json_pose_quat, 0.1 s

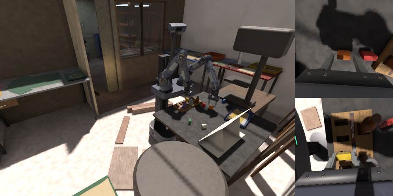R 287 -4 861, 0 24 -97, 100 0 0, 43. L 528 120 854, 0 0 -100, -95 -30 0, 59. Base. Camera 1235 -1257 1759, -70 50 -51, 58 82 0
{"right": {"position": [0.287, -0.004, 0.861], "rotation": [0.085, -0.703, -0.701, -0.085], "gripper": 0.043}, "left": {"position": [0.528, 0.120, 0.854], "rotation": [0.003, 0.805, -0.593, 0.000], "gripper": 0.059}, "base": [0.000, 0.000, 0.000]}

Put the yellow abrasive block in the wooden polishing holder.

{"right": {"position": [0.288, -0.004, 0.855], "gripper": 0.038}, "left": {"position": [0.527, 0.120, 0.846], "rotation": [0.002, 0.805, -0.593, 0.000]}}
